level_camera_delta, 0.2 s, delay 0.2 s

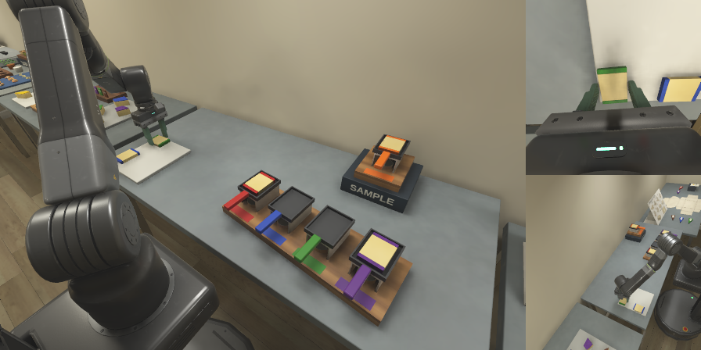R -425 481 855, 0 100 0, -56 0 -83, 55. Base. Camera 512, -3 62 78, 100 5 0

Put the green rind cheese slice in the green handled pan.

R500500500500500500494 B500500500
